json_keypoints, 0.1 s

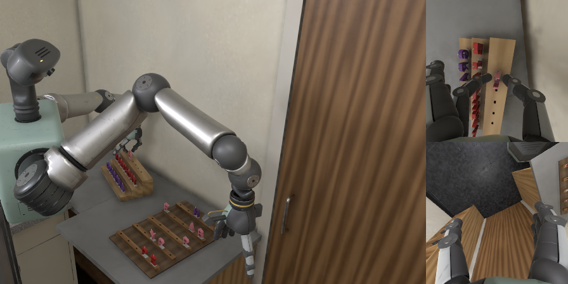R 502 -451 1297, 0 0 -100, 0 100 0, 126, tips 0 -75 145, 23 74 147, 0 74 147, -23 74 147. L 483 715 997, -16 18 -97, 98 16 -14, 18, tips 0 18 145, 23 -93 137, 0 -17 147, -23 -93 137. Base. Camera 101 -1130 2006, 38 81 -45, 92 -40 5
{"right": {"points": [501.8, -450.9, 1417.2, 501.5, -523.9, 1297.2, 501.5, -377.8, 1297.2], "thumb": [0.0, -75.3, 145.1], "index": [23.0, 73.6, 146.7], "middle": [0.0, 73.6, 146.7], "ring": [-23.0, 73.6, 146.7]}, "left": {"points": [502.9, 693.9, 1113.0, 501.6, 718.1, 994.0, 464.9, 712.2, 999.1], "thumb": [0.0, 18.5, 144.8], "index": [23.0, -93.1, 136.7], "middle": [0.0, -16.7, 146.6], "ring": [-23.0, -93.0, 136.6]}, "base": [0.0, 0.0, 0.000]}

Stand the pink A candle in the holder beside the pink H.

{"right": {"points": [501.4, -451.1, 1417.3, 501.1, -524.0, 1297.2, 501.1, -377.9, 1297.4]}, "left": {"points": [503.9, 682.1, 1132.4, 503.3, 705.6, 1013.2, 466.2, 699.3, 1018.2], "thumb": [0.0, 17.9, 145.2], "index": [23.0, -102.1, 129.7], "middle": [0.0, -17.2, 146.8], "ring": [-23.0, -102.0, 129.6]}, "base": [0.2, 0.2, 0.000]}
